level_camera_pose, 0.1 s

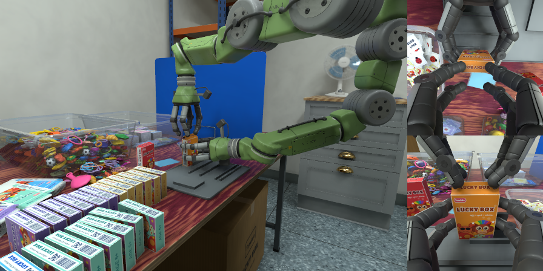R -38 210 801, -84 15 52, 52 -1 85, 59, tips 18 -37 146, 18 38 146, -18 37 146, -18 -37 146. L -53 152 812, 2 100 -1, -52 0 -85, 27, tips 18 22 147, 18 -22 147, -18 -21 147, -18 21 147. Base. Camera 269, 0 20 98, 100 -1 0
R490553450416515552552499585059t500500500i500500500m500500500r500500500 L487538453502600499448500415027t500500500i500500500m500500500r500500500 B500500500

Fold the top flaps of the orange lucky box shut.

R490553450416515552552499585044t500504499i500496500m500496500r500504500 L486539453502600499448500415028r500500501
